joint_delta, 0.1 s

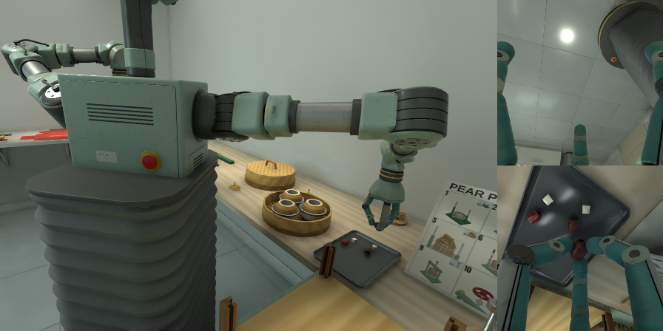R joints 69 112 -94 98 -107 78 -85, 178 -663 109, 0 0 -100, -68 -74 0, 18, tips 0 -18 146, 14 8 146, -14 8 146. L joints 129 60 -106 120 -105 119 -72, 375 298 351, 0 0 -100, 0 -100 0, 142, tips 0 82 147, 71 -41 147, -71 -41 147. Torso joints 416. Base. Camera -533 -336 490, 94 12 -30, 14 -99 5

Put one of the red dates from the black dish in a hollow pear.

R494467575581444577646485t500501500i497498499m503498499 L499499500500500499501500 B500500500
